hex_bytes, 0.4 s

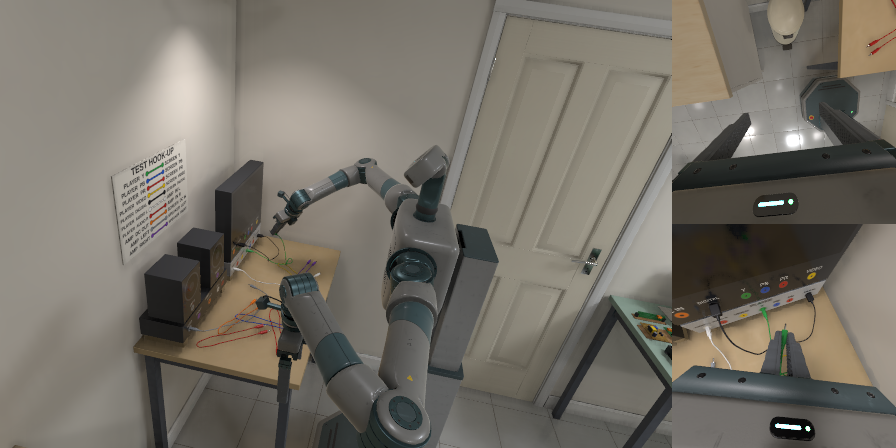R -165 936 1659, -42 84 34, 62 -1 78, 10. L -9 803 717, 0 100 0, 16 0 99, 128. Base. Camera 1918, 6 46 89, 99 -13 0

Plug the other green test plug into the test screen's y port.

95F5DD943A8680540FFF07FC8027FE800800800000800800800
